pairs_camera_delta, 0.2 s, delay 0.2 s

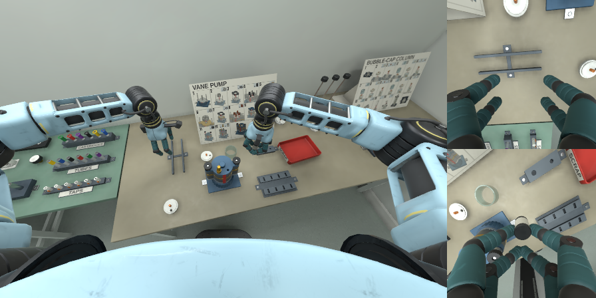R 120 -5 568, 0 53 85, 95 26 -16, 14, tips 18 -14 129, 19 17 130, -19 4 131, -19 -5 130. L -237 -17 614, 0 54 84, 13 84 -54, 59, tips 18 38 131, 19 -37 131, -19 -38 131, -19 38 131. Base. Head 0 57. Camera 1448, 0 -54 -84

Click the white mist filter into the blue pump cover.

R: position x=-87 y=+38 z=-69 rotation rx=-0.5 ry=-0.1 rz=+0.0 grip=-14 thumb thumb_x=+0 thumb_y=+30 thumb_z=-20 index index_x=+0 index_y=-46 index_z=-36 middle middle_x=+0 middle_y=-42 middle_z=-43 ring ring_x=+0 ring_y=+41 ring_z=-39 | L: position x=+0 y=+0 z=+0 grip=+1 thumb thumb_x=+0 thumb_y=+0 thumb_z=+0 index index_x=+0 index_y=+0 index_z=+0 middle middle_x=+0 middle_y=+0 middle_z=+0 ring ring_x=+0 ring_y=+0 ring_z=+0 | base forward=+0 left=+0 turn_left=+0.0 | head pan=-0.1 tilt=+0.0
